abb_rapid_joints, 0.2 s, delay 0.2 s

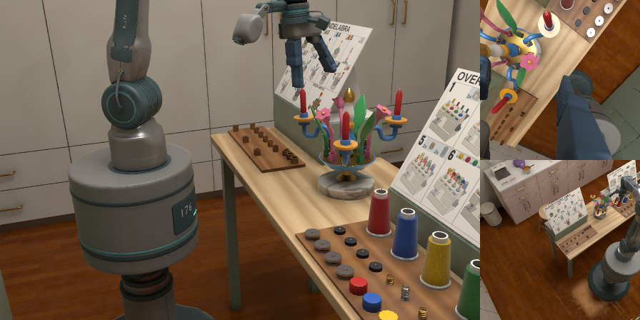R joints -2 4 106 -2 66 -140, 480 9 1079, 7 -4 -100, -60 -80 -1, 90. Torso joints 90. Base. Camera 735 -1112 1330, -32 88 -36, 94 33 -5
MoveAbsJ [-2.3,3.6,106.5,-2.4,65.9,-140.3], vmax, fine, tool0;
g_MoveTo 90.0;
Set_torso [90.2];
Set_base [0.0,0.0,0.0];

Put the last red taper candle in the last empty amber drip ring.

MoveAbsJ [7.8,5.8,102.1,-2.3,67.4,-150.4], vmax, fine, tool0;
Set_base [0.1,0.1,0.0];
